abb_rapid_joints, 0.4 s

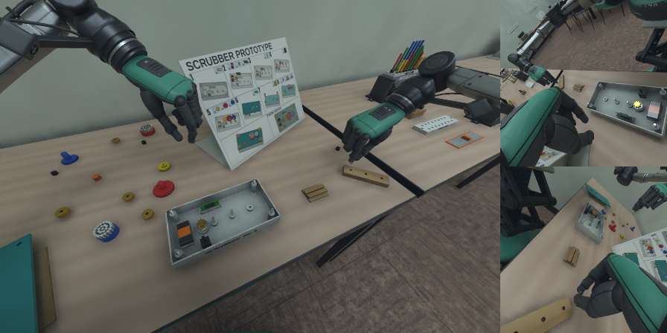R joints 114 56 -94 72 133 -92 -92, 569 -278 70, -2 6 -100, -31 95 7, 0, tips 15 37 124, 16 54 126, 7 43 71, -10 40 63, -21 39 57. L joints 101 48 -59 93 121 -93 -54, 518 131 174, -3 -6 -100, 26 96 -7, 5, tips 15 -32 124, 16 -61 125, 6 -43 74, -10 -40 66, -21 -39 60. Torso joints 92. Base. Head 0 26. Camera 243 0 372, 69 0 -72, 0 -100 0
T_ROB_R: MoveAbsJ [114.3,55.8,-93.9,71.8,133.1,-91.8,-91.7], vmax, fine, tool0;
T_ROB_R: g_MoveTo 0.0;
T_ROB_R: Set_thumb [15.0,36.8,124.3];
T_ROB_R: Set_index [16.1,54.3,126.1];
T_ROB_R: Set_middle [6.6,43.3,71.1];
T_ROB_R: Set_ring [-9.6,40.0,63.3];
T_ROB_R: Set_little [-21.0,39.2,57.2];
T_ROB_L: MoveAbsJ [101.4,47.7,-58.7,92.9,120.5,-92.8,-53.5], vmax, fine, tool0;
T_ROB_L: g_MoveTo 5.2;
T_ROB_L: Set_thumb [14.6,-32.2,124.4];
T_ROB_L: Set_index [15.7,-61.4,125.4];
T_ROB_L: Set_middle [5.9,-43.4,73.9];
T_ROB_L: Set_ring [-9.7,-40.1,65.8];
T_ROB_L: Set_little [-21.0,-39.1,59.5];
Set_torso [91.8];
Set_base [0.0,0.0,0.0];
Set_head [0.0,25.6];

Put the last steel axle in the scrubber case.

T_ROB_R: MoveAbsJ [117.8,54.4,-94.6,89.9,134.0,-82.8,-79.4], vmax, fine, tool0;
T_ROB_R: Set_thumb [14.9,40.9,123.1];
T_ROB_R: Set_index [17.1,51.3,125.9];
T_ROB_R: Set_middle [6.6,43.3,70.9];
T_ROB_R: Set_ring [-9.7,40.1,63.1];
T_ROB_R: Set_little [-20.5,39.2,56.9];
T_ROB_L: MoveAbsJ [102.6,48.1,-59.9,93.0,121.3,-92.4,-53.7], vmax, fine, tool0;
T_ROB_L: g_MoveTo 5.4;
T_ROB_L: Set_thumb [14.7,-32.6,124.4];
T_ROB_L: Set_index [15.1,-61.2,125.6];
T_ROB_L: Set_middle [5.8,-43.2,73.8];
T_ROB_L: Set_ring [-9.7,-40.2,65.8];
T_ROB_L: Set_little [-20.7,-39.0,59.6];
Set_torso [90.6];
Set_base [-0.2,-0.1,0.0];
